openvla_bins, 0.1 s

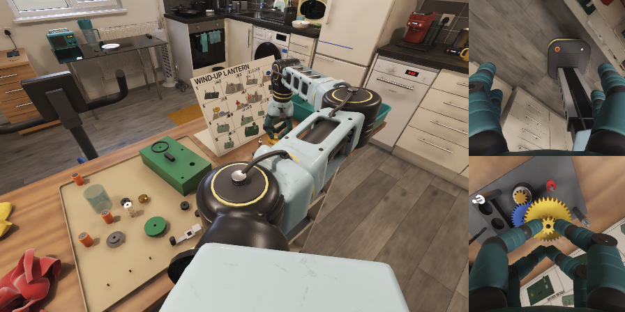R 150 -83 786, -1 75 66, -100 -6 6, 10, tips 19 -12 130, 19 15 131, -19 5 130, -19 -6 130. L -303 395 -22, 0 75 66, 12 -65 75, 112, tips 19 66 131, 19 -66 131, -19 -66 131, -19 66 131. Base. Head -83 41. Camera 565, 0 -75 -66

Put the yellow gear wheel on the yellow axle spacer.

128 128 128 128 128 128 0 128 128 128 128 128 128 128 128 128 128 128 128 128 128 128 128 128 128 255 128 128 128 128 128 128 128 128 128 128 128 128 128 128 128 128 128
